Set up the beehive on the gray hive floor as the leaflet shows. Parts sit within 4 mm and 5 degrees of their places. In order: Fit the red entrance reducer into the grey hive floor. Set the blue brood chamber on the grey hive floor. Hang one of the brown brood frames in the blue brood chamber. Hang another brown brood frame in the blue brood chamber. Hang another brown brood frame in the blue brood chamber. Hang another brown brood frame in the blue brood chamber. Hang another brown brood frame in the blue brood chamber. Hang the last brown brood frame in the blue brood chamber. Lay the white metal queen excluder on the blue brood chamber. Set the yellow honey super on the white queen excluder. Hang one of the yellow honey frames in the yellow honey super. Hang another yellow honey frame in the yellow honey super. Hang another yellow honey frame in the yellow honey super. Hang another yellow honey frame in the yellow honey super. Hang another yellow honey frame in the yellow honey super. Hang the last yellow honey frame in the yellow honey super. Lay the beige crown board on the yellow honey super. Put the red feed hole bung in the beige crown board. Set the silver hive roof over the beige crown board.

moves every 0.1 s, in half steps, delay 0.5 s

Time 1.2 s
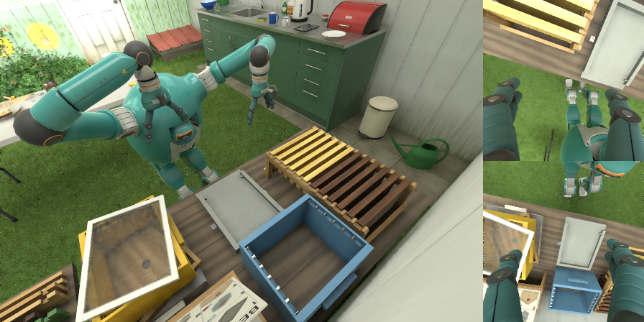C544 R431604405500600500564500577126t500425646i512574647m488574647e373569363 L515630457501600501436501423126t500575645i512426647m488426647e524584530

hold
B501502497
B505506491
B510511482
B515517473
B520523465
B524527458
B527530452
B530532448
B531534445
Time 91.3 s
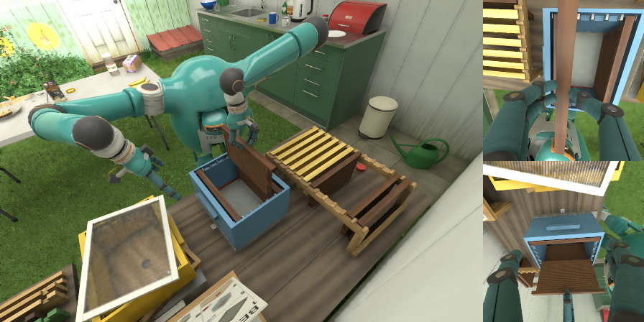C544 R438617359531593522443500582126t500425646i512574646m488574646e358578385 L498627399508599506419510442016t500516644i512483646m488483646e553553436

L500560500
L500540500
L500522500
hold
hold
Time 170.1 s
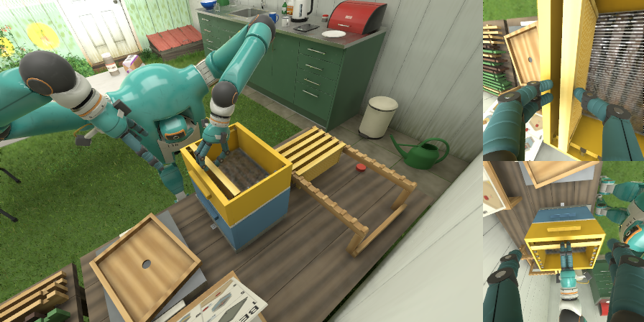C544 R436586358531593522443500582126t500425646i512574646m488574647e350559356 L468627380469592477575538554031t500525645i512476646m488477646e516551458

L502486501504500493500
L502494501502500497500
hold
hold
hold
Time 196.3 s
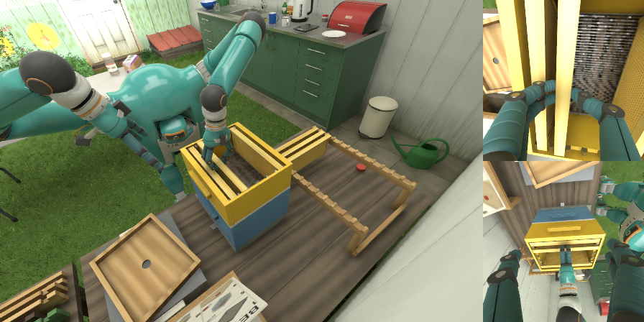C544 R437586358531593522443500582126t500425646i512574646m488574647e350560356 L475630384492600494581510558018t500518645i512483646m488483646e508548452

L500490500i500498500
Lt500502500
Lt500502501
Lt500501501
hold
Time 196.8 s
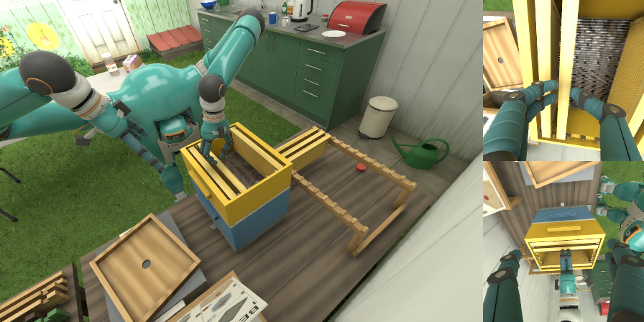C544 R436586358531593522443500582126t500425646i512574646m488574647e350560356 L475622384492600494581510558020t500518645i512482646m488482646e507545454

L503500502t500502500i500498500m500497500
L521498512500508500500
L542496523500518500500t500502500i500498500
L563494535500528500500
L578492542500534500500
L584490547500534500500e544514561
L584490547498536499500e539514560
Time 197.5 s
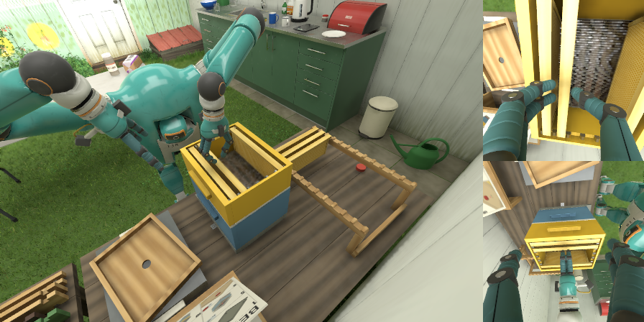C544 R436586358531593522443500582126t500425646i512574646m488574647e350560356 L475622385492600495581510557025t500521645i512480646m488480646e508545455

L584490547498536499500e536518558
L584490547501536498500
L585494545501536498500
L584492544500536500500
L581502544500536500500
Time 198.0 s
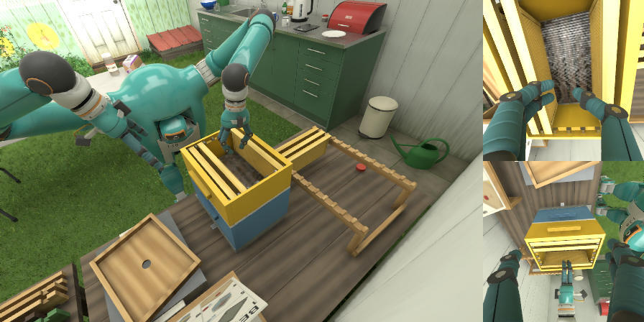C544 R437586358531593522443500582126t500425646i512574646m488574647e350560356 L494620395491599497594510533027t500523645i512478646m488478646e520550470

L579510543501536498500
L575522543501536498500e515520534
L570530542501536498500
L567540540498536499500
L567550540498536499500
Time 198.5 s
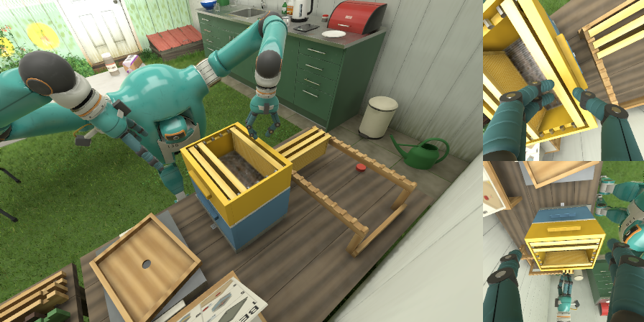C544 R436586358531593522443500582126t500425646i512574646m488574647e350560356 L517618408490599500599510500027t500523645i512478646m488478646e528556484

L565558539501536498500
L562562537501536498500
L561564538500536500500
L563564539498536499500e509522516
L561564538498536499500
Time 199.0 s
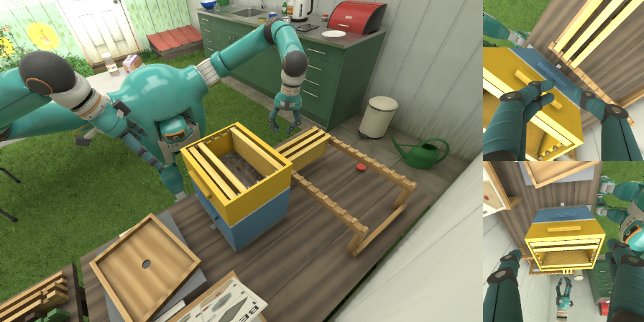C544 R436586358531593522443500582126t500425646i512574646m488574647e350560356 L536626420490600503594510467027t500523645i512478646m488478646e533563493

L561562538499536497500
L559564537501536498500
L555560532500532500500
L538554523500522500500
L520546513499514497500
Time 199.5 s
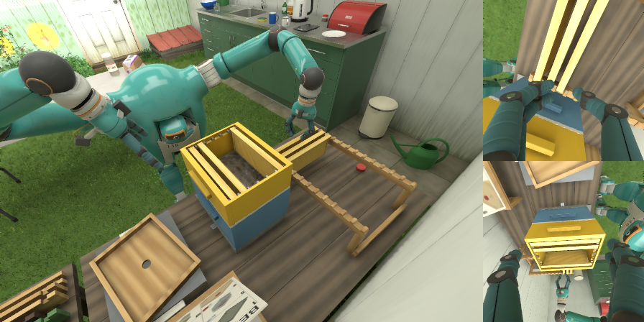C544 R437585358531593521443500582126t500425646i512574646m488574647e350560356 L553643431492600506578510438027t500523645i512478646m488478646e536571497

L508528506
hold
L500500500500500500500
hold
hold
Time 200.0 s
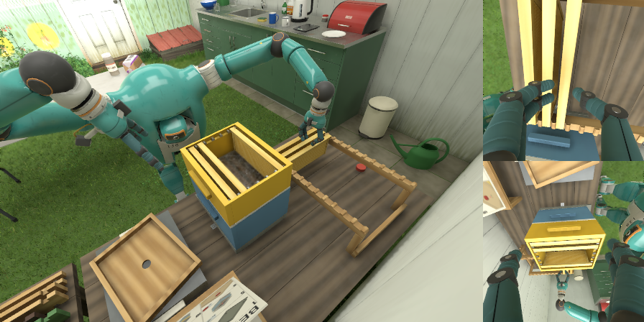C544 R437586358531593521443500582126t500425646i512574646m488574647e350560356 L566659439494599508558510420027t500523645i512478646m488478646e538577497

L501512498
L501524498
L503528499
L502526501502498501500
L498518503
L495510504
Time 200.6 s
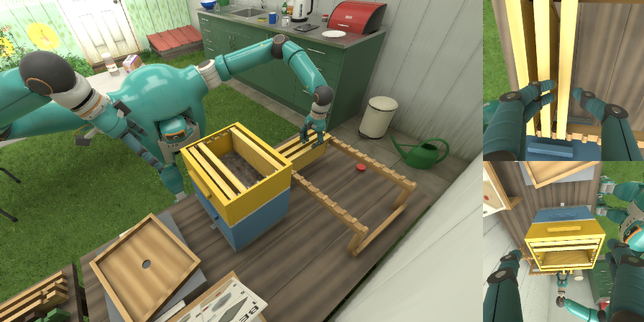C544 R436586358531593521443500582126t500425646i512574646m488574647e350560356 L567662440495600508557510418027t500523645i512478646m488478646e538578497

L501512498
L506518492t500496500i500503501m500503501
L503514495t500495500i500504501m500503501
L501508503t500495500i500498501m500498501
Li500501500m500501500
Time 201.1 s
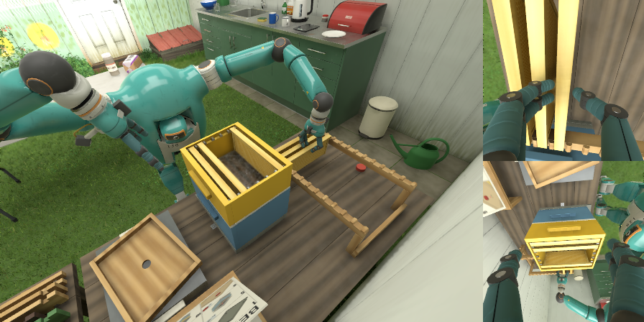C544 R436586358531593522443500582126t500425646i512574646m488574647e350560356 L567667440494599509558511419027t500523645i512479646m488479646e539580496

L499502504t500492497i500507498m500507498
L499496504t500480491i500517494m500517494
L499486504t500470482i500525489m500524489
L499476502t500470482m500523489e495484504
L499474497t500469482i500525488m500525489
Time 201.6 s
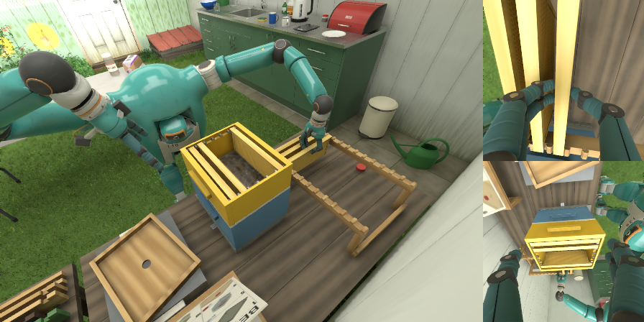C544 R436586358531593522443500582126t500425646i512574646m488574647e350560356 L568669439494599509558511419020t500518646i512481647m488481647e539581494

L499482497t500470483
hold
hold
hold
L500474500
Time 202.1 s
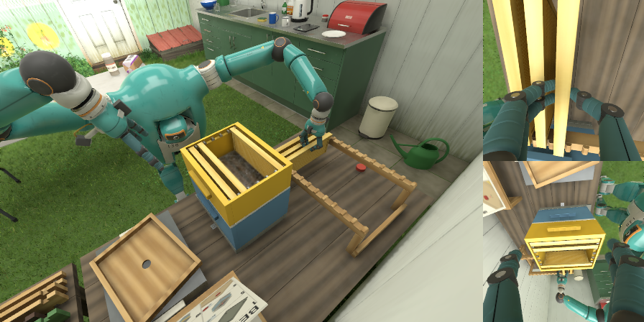C544 R436586358531593522443500582126t500425646i512574646m488574647e350560356 L567665440494599509558511419016t500516644i512483646m488483646e538579495

L500446500
L500418500
L497400501
L492390494500492500500
L482392491500484500500
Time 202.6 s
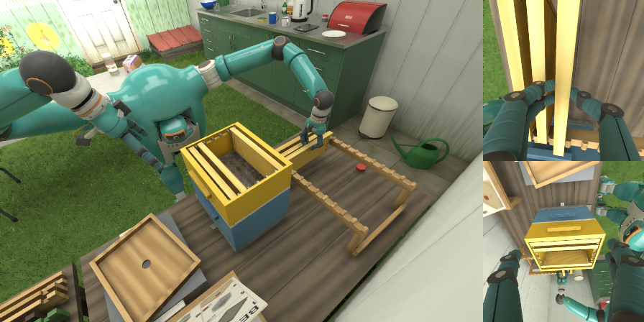C544 R437586358531593522443500582126t500425646i512574646m488574647e350560356 L568663440494599509558511419016t500516644i512483646m488483646e538578496

L472404484502474501500e487468501
L466414479502466501500e487468494
L462420477502462501500e488472492
L461424479500460500500e490474493
L461422479500462500500e488472492
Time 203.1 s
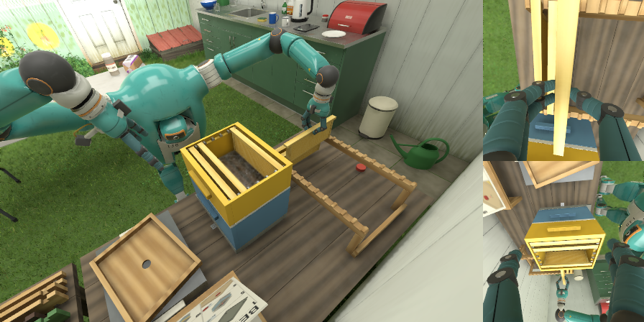C544 R437586358531593522443500582126t500425646i512574646m488574647e350560356 L566637439494599508562510423015t500516644i512483646m488483646e536571500

L460426478501462503500e487472487
L457434474501462503500
L453440473500462500500
L448448473500462500500
L443456469500460500500
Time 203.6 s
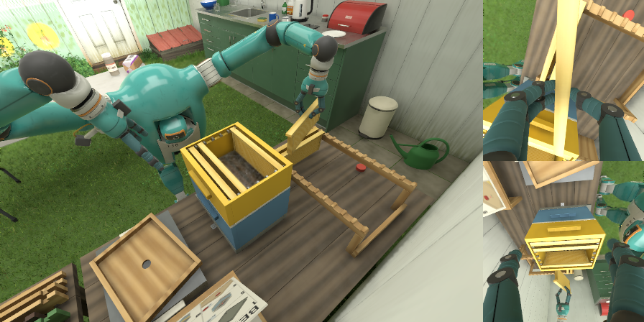C544 R437585358531593521443500582126t500425646i512574646m488574647e350559356 L556615433492599506585510448015t500516644i512483646m488483646e533563498

L438466466502460501500
L436476462502462501500
L431486459500462500500
L427492458499462502500e482474481
L424496459499462502500
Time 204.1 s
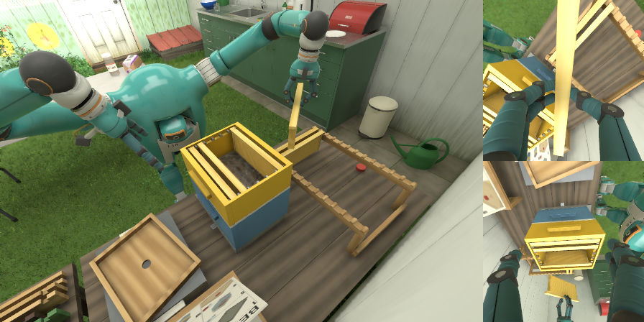C544 R437586358531593521443500582126t500425646i512574646m488574647e350560356 L543600425490599502598510482015t500516644i512483646m488483646e529556494

L422498458502460501500
L424500456502460501500
L424498456499462502500
L419498456499462502500e481486461
L416500453500462500500e478486454
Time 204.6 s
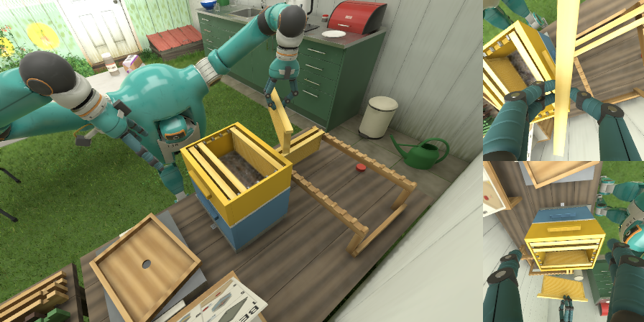C544 R437586358531593522443500582126t500425646i512574646m488574647e350560356 L524596414490599498598510517015t500516644i512483646m488483646e525550488

L411502450500470500500e468482447
L407500448499480502500t500471484i500526488m500526488e460478442
L419502453e462484446
L435502464499498502500e468488457
L461518479
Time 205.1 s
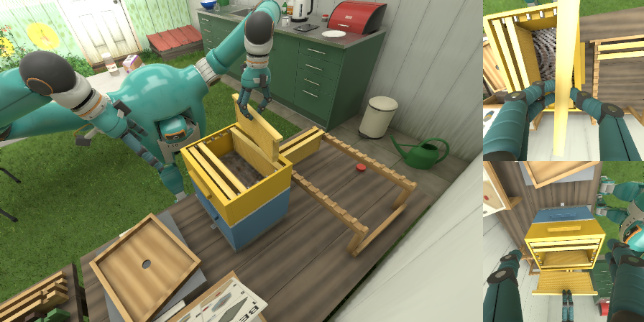C544 R437586358531593521443500582126t500425646i512574646m488574647e350560356 L502596402491600495586510551015t500516644i512483646m488483646e519545477

L482526488
L493520496
L498508499
hold
hold
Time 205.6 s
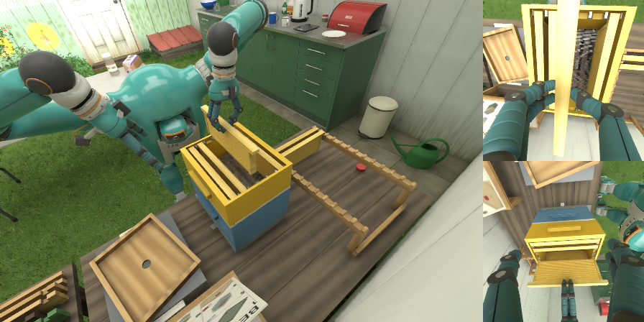C544 R436586358531593521443500582126t500425646i512574646m488574647e350560356 L483598390491599494581510558015t500516644i512483646m488483646e511541465

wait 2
L500516500
L500534500
L500556500
L500568500
L501574498
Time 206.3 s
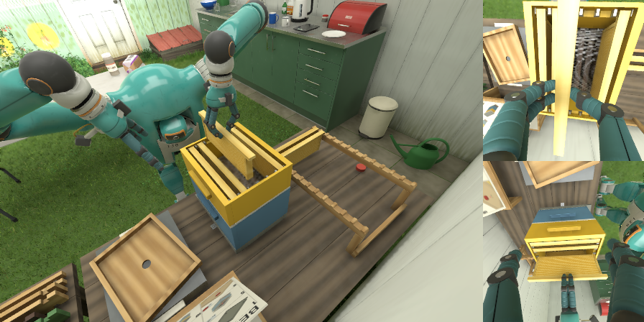C544 R437586358531593522443500582126t500425646i512574646m488574647e350560356 L482601390491599494581511558015t500516644i512483646m488483646e511542464

L501570498498500499500
L500556500
L499538502
L500520500
hold
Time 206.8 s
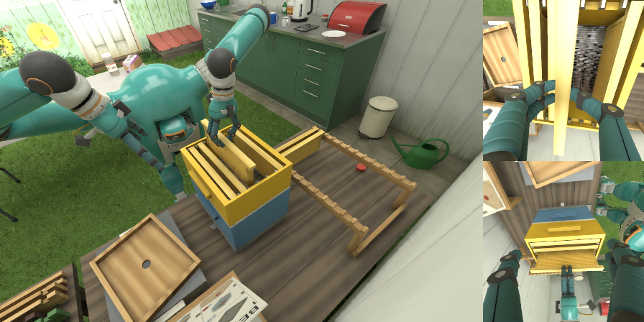C544 R437586358531593522443500582126t500425646i512574646m488574647e350560356 L482614390491599494581511558015t500516644i512483646m488483646e514547462

L500500500
hold
hold
hold
L500510500
